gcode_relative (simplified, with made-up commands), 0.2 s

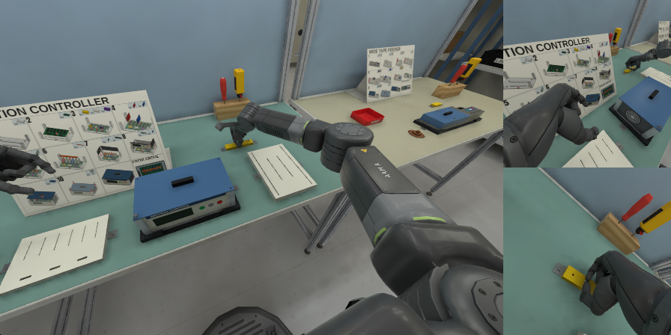R 710 -224 13, 5 0 -100, 100 1 5, 0, tips 17 36 106, 19 55 108, 6 44 67, -10 41 59, -21 40 54. L 546 314 175, -22 -60 -77, -94 33 0, 30, tips 15 -15 124, 15 -78 126, 6 -44 74, -10 -40 66, -22 -38 59. Base. Camera 100 -31 502, 65 -29 -70, -38 -92 2

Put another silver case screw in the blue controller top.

T1 G91 G1 X0.1 Y-0.2 Z5.0
T2 G91 G1 X0.0 Y0.0 Z0.0 A0.0 B0.0 C0.0 S30.4
